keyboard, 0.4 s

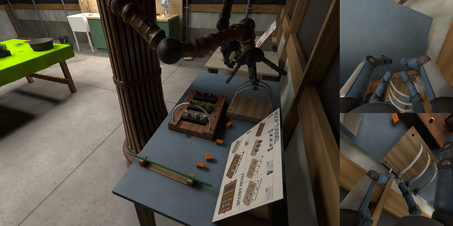R 445 470 935, 30 94 -13, 43 -1 90, 23, tips 0 -22 179, 144 0 159, 0 21 179, -144 0 160. L 444 511 1278, 40 91 -9, 81 -30 50, 39, tips 0 30 179, 29 0 179, 0 -29 179, -29 0 179. Base. Camera 1510, -2 58 81, 100 4 0

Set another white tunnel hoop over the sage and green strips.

R> d12 w5 L> a1 x1
